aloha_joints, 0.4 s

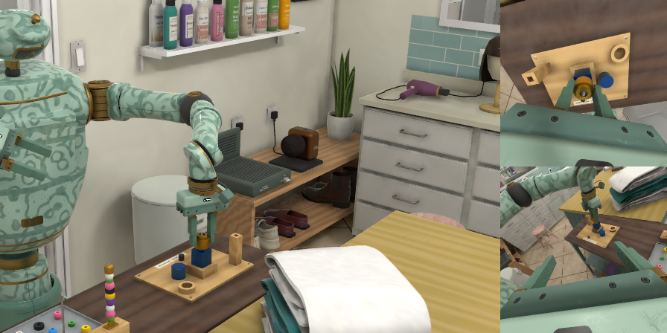R joints 59 42 -31 143 -130 81 2, 399 -53 271, 38 82 -43, 88 -47 -12, 110. L joints 105 32 -101 68 -114 102 -4, 608 239 95, 0 0 -100, -13 -99 0, 34. Torso joints 290. Camera 1917 -621 822, -75 57 -33, 59 80 4
[1.826, 0.553, -1.760, 1.186, -1.995, 1.774, -0.064, 0.31, 1.032, 0.737, -0.535, 2.492, -2.264, 1.411, 0.033, 1.00, 0.290]

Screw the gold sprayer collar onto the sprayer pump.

[1.863, 0.546, -1.835, 1.190, -1.921, 1.721, -0.921, 0.25, 1.032, 0.736, -0.535, 2.492, -2.263, 1.412, 0.033, 1.00, 0.289]
